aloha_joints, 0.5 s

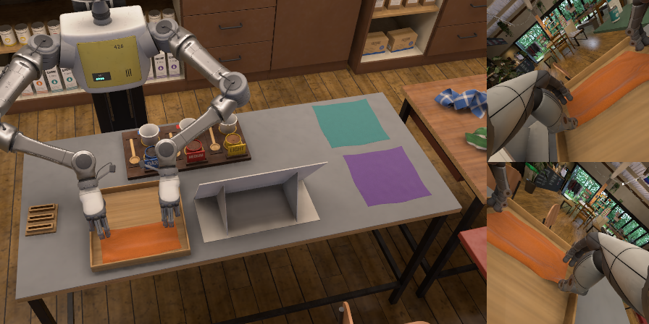R joints 80 50 -95 104 28 -59 97, 745 -122 872, 21 1 -98, 98 3 21, 39, tips 14 23 134, 26 78 135, 7 78 135, -11 44 71. L joints 76 46 -88 101 29 -58 89, 756 92 873, 21 -3 -98, -97 11 -21, 39, tips 14 -23 134, 25 -78 136, 7 -79 135, -11 -43 71. Torso joints 646. Base. Camera 1745 21 2231, -64 21 -74, 28 96 3
[1.320, 0.809, -1.538, 1.760, 0.505, -1.017, 1.549, 0.37, 0.014, -0.023, 0.134, 0.025, -0.078, 0.136, 0.007, -0.079, 0.135, -0.011, -0.043, 0.071, 1.390, 0.871, -1.662, 1.823, 0.496, -1.037, 1.701, 0.37, 0.014, 0.023, 0.134, 0.026, 0.078, 0.135, 0.007, 0.078, 0.135, -0.011, 0.044, 0.071, 0.646, 0.000, 0.000, 0.000]

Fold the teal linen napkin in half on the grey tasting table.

[1.368, 0.845, -1.510, 1.822, 0.573, -1.063, 1.523, 0.38, 0.014, -0.023, 0.134, 0.025, -0.078, 0.136, 0.007, -0.078, 0.135, -0.011, -0.043, 0.072, 1.452, 0.910, -1.649, 1.886, 0.566, -1.070, 1.680, 0.37, 0.014, 0.023, 0.134, 0.026, 0.078, 0.136, 0.007, 0.078, 0.135, -0.011, 0.044, 0.071, 0.647, 0.000, 0.000, 0.000]
